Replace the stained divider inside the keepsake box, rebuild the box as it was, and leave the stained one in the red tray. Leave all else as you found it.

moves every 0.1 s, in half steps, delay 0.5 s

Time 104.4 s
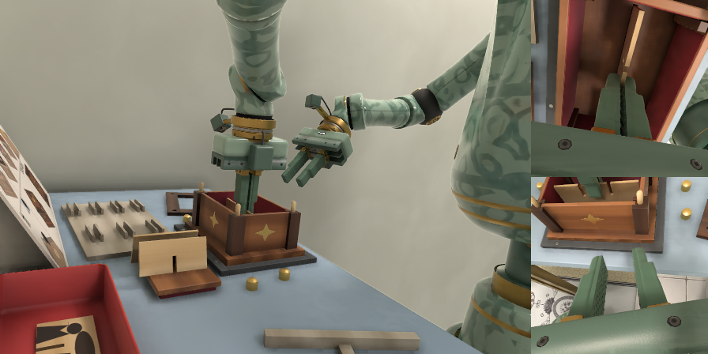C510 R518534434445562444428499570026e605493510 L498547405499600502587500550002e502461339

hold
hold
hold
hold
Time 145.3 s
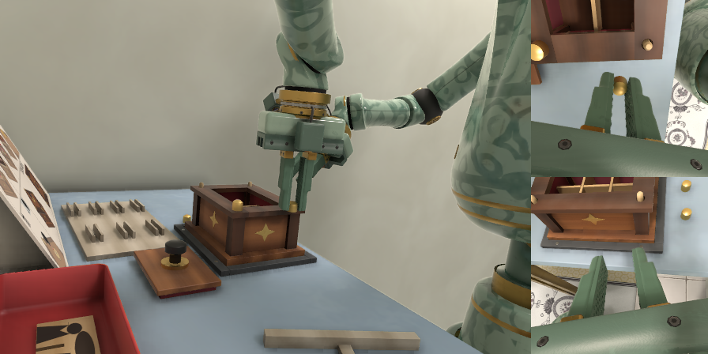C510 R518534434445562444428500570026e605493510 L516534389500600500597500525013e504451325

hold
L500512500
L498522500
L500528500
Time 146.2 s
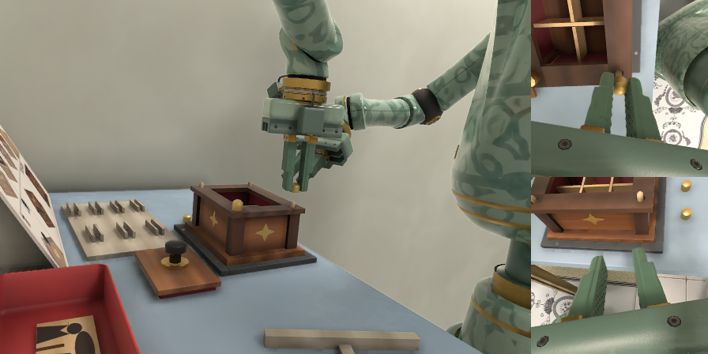C510 R518534434445562444428499570026e605493510 L517533396500600500597500525013e502452330

hold
L500514500
L500524500
L500532498
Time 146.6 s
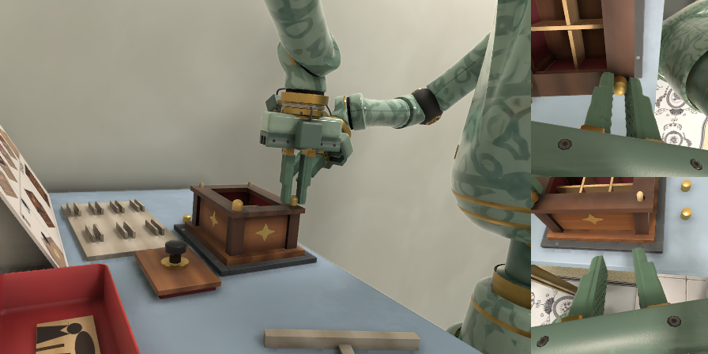C510 R518534434445562444428499570026e605493510 L517537396500600500597500525013e502454331

L500538498
L500538498
L500532498
L500526498
L500518498
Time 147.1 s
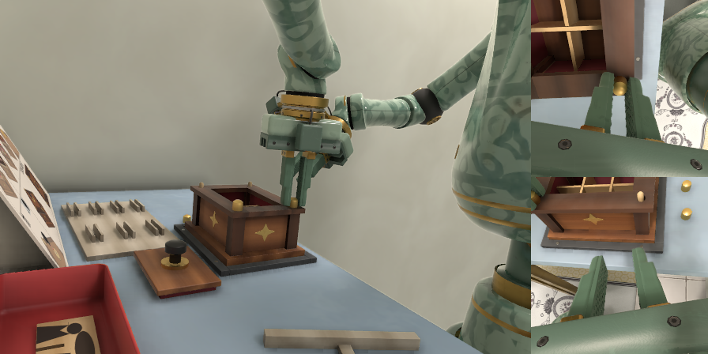C510 R518534434445562444428499570026e605493509 L517537396500600500597500525013e502455331

L500510498
L500502498
hold
hold
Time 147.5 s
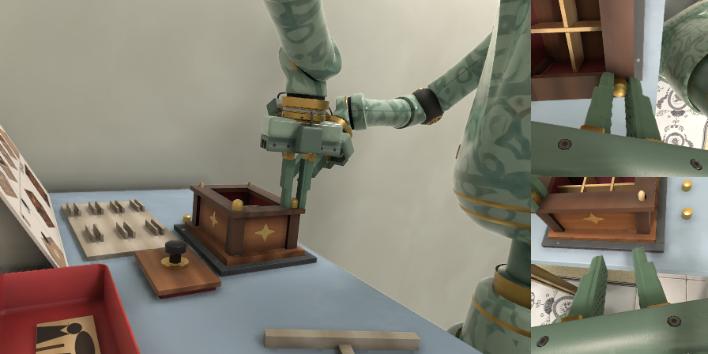C510 R518534434445562444428499570026e605493509 L517538396499600500597501524013e502455331

hold
hold
L500502500500500500513
hold
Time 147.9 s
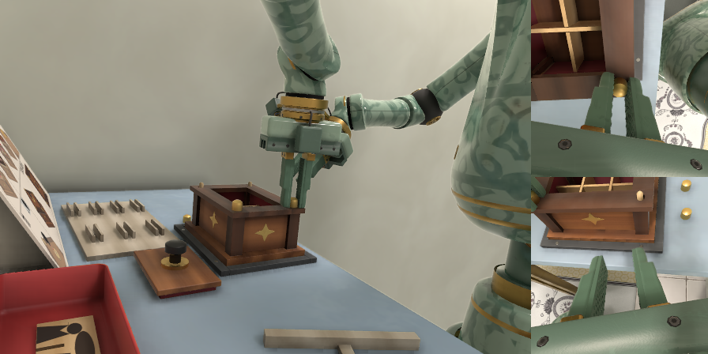C510 R518534434445562444428500570026e605493510 L517538396500600500597500525013e502455331

hold
hold
hold
hold
L502490500
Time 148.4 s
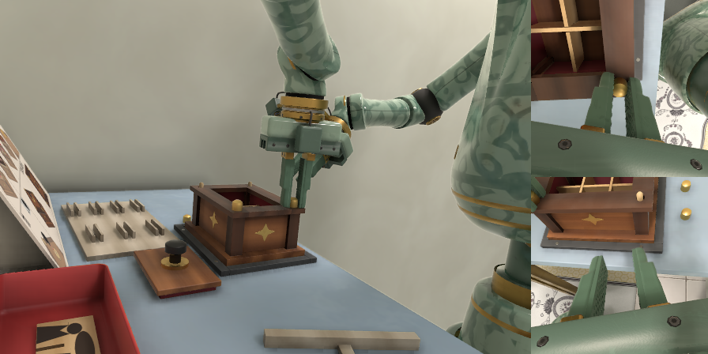C510 R518534434445562444428499570026e605493510 L517538396500600501597500525026e503455331

L500472500
L497446504
L490432512
L466446543
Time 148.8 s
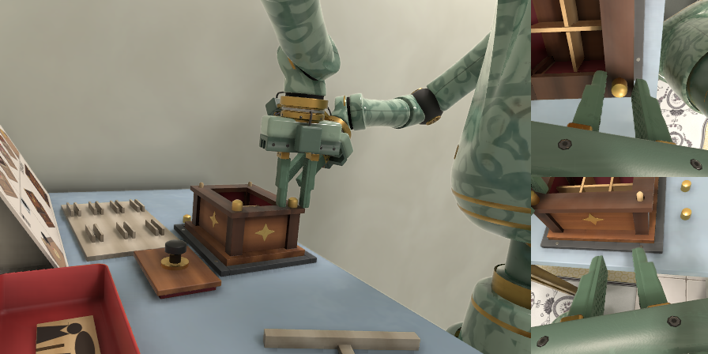C510 R518534434445562444428499570026e605493510 L517538396500600500597500525026e503455331

L441472573
L426500591
L421516596
L423526595
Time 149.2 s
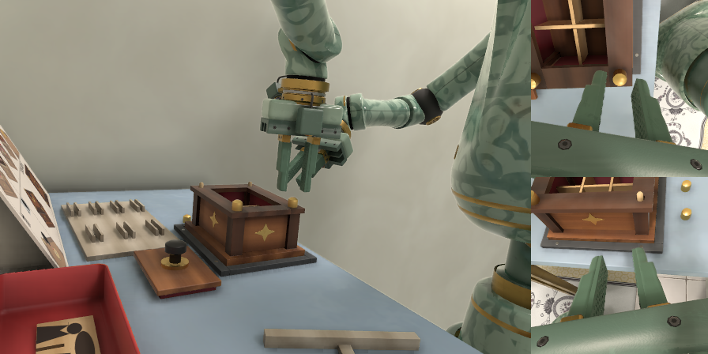C510 R518534434445562444428499570026e605493510 L516528397500600501597500525026e502450330

L424532593
L431552586
L439572575
L456586553502498502500
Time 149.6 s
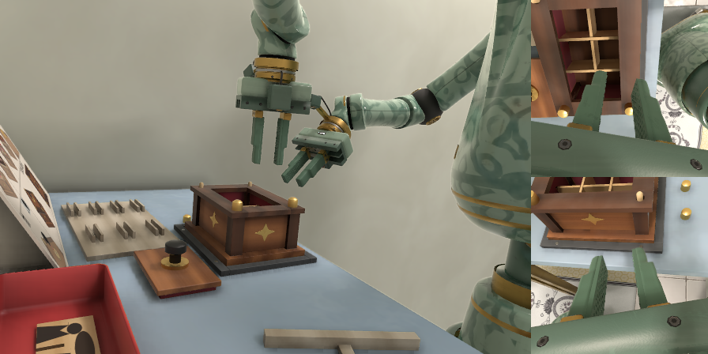C510 R518534434445562444428500570026e605493510 L502526414501600500597499525026e499449345

L475586530
L488570512
L495546503
L498524500
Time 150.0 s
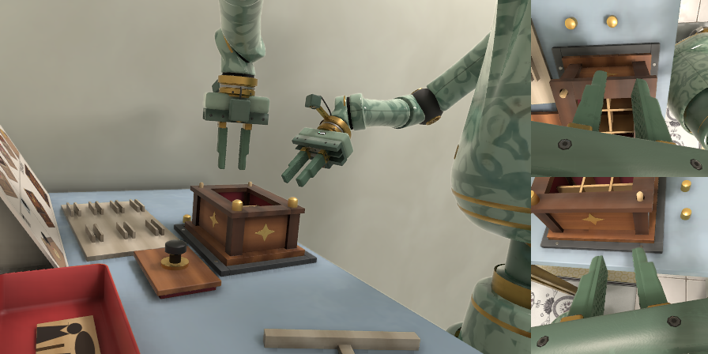C510 R518534434445562444428499570026e605493509 L487535432501600500597499525026e500457365

hold
hold
hold
L500512498
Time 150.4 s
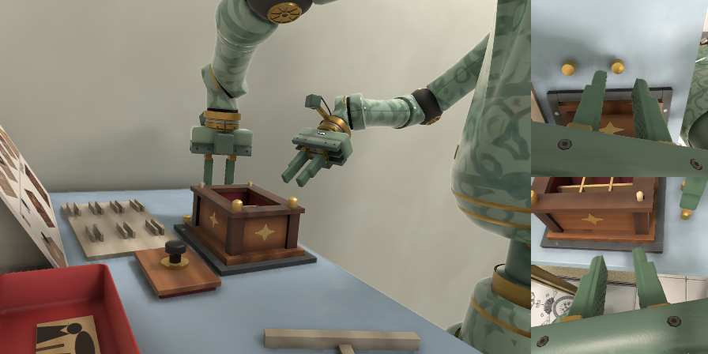C510 R518534434445562444428499570026e605493510 L483549436500600500597500526026e504466373

L500520500
L500530500e504508511
L500534500
L500530498
L500524500
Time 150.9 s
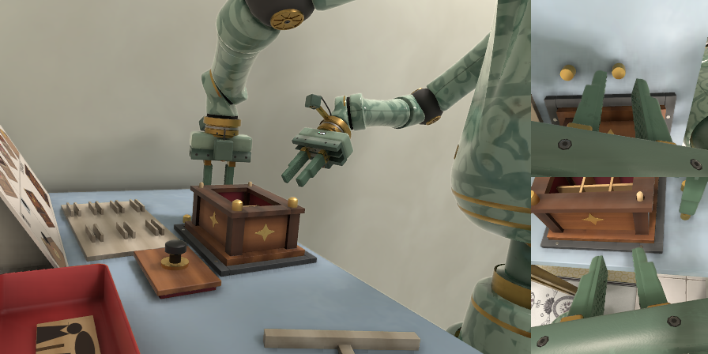C510 R518534434445562444428499570026e605493510 L483550436500600500597500525026e504467373

L500514500
hold
hold
L500502500500500500474
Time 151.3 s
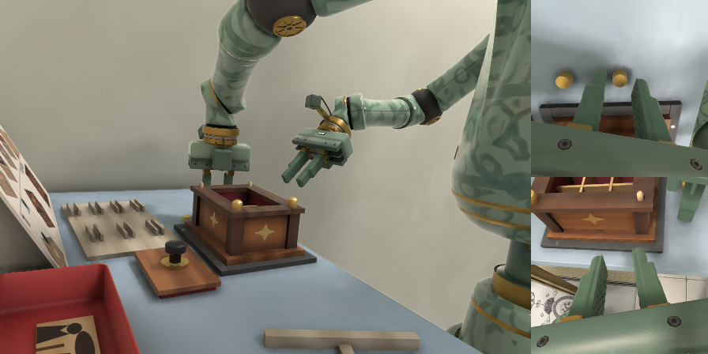C510 R518534434445562444428500570026e605493510 L483556436500600500597500525026e506470375

hold
hold
hold
hold
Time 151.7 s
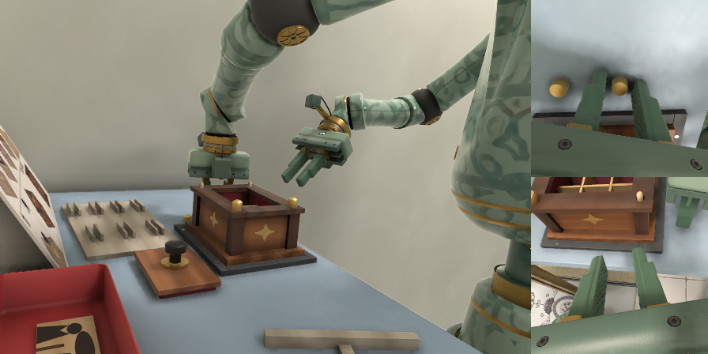C510 R518534434445562444428499570026e605493510 L483558436500600500597500525026e506471375

hold
L500490498
L502474498
L505446497
L511424494
L525408484
